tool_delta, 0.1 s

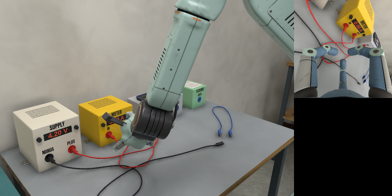R -53 411 738, -26 59 76, 74 -38 56, 28, tips 0 -22 133, 19 11 133, -19 11 133. Base. Camera 514, 0 36 93, 100 0 0

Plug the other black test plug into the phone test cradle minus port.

R469552503490482516499t500500500i500500500m500500500 B500500500
